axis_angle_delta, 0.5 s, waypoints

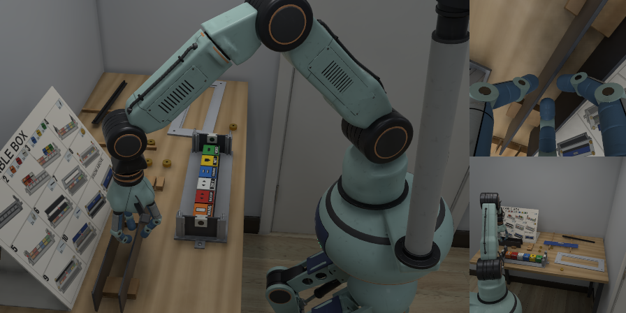R 480 180 874, 0 0 -100, 100 -1 0, 24, tips 0 -20 147, 17 10 146, -17 9 146. Base. Camera 281 896 1620, -1 -80 -59, -100 -3 6

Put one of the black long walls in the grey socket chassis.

position: -0.1 0.0 -1.5; rotation: 0.32 -0.95 -0.03 0.1; gripper: 1.8; thumb: 0.0 0.5 0.0; index: -0.3 -0.2 0.0; middle: 0.4 -0.2 0.0
base: 0.0 0.0 0.0
